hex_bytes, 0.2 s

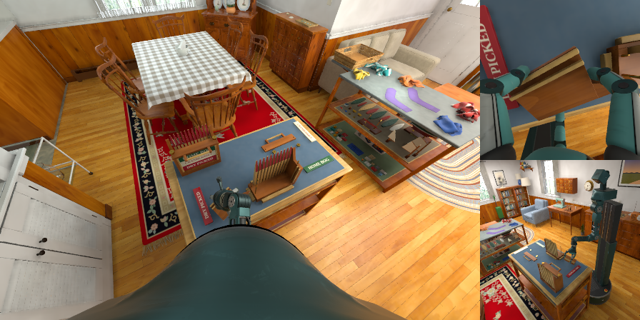R -59 785 324, 5 94 33, 97 3 -23, 104, tips 0 -63 153, 49 28 153, -53 30 153. Base. Camera 1726, 0 81 59, 100 0 0

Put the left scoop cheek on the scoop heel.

8FB79F7C1885A54632665800800800800800800800800800800800800
